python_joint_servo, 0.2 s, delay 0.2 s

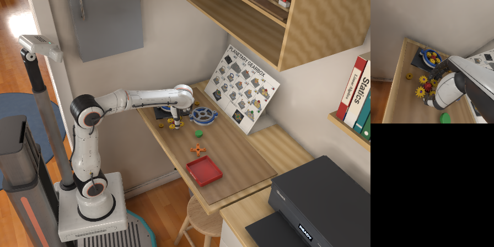R joints -19 2 107 21 66 -95, 497 283 60, 0 2 -100, 21 98 2, 54, tips 22 28 177, 34 101 178, 9 108 178, -14 61 79, -32 59 72. Torso joints 269. Base. Camera 215 -1037 1245, 18 73 -67, 97 -23 1
arm.servo_j([-0.324, 0.029, 1.862, 0.366, 1.160, -1.659])
arm.gripper.move(0.054)
arm.move_thumb(0.022, 0.028, 0.177)
arm.move_index(0.034, 0.101, 0.178)
arm.move_middle(0.009, 0.108, 0.178)
arm.move_ring(-0.014, 0.061, 0.079)
arm.move_little(-0.032, 0.059, 0.072)
torso.move(0.269)
base.move(0.000, 0.000, 0.000)

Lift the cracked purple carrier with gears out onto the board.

arm.servo_j([-0.297, 0.036, 1.926, 0.392, 1.102, -1.684])
arm.gripper.move(0.040)
arm.move_thumb(0.022, 0.043, 0.174)
arm.move_index(0.033, 0.098, 0.177)
arm.move_middle(0.009, 0.096, 0.176)
arm.move_ring(-0.014, 0.062, 0.079)
